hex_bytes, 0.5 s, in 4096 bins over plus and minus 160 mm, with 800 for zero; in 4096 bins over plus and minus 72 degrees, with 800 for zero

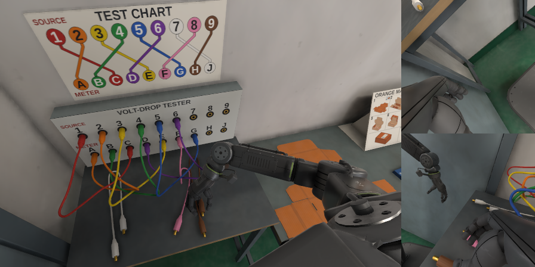R 2 619 241, 12 88 -47, -97 0 -25, 29, tips 12 18 104, 20 60 105, 5 60 106, -8 33 55, -18 33 49. L -232 781 -111, 9 94 -33, 37 -34 -86, 81, tips 13 10 103, 18 -89 104, 3 -90 105, -11 -90 102, -24 -88 86. Base. Head -26 47. Camera 1574, 0 73 68, 100 0 0

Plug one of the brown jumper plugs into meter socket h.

7B180A829800800800A22800800800800800800800800800800800800800800800800800800800800800000800800800800800800800800800800800800800800800800800800800800
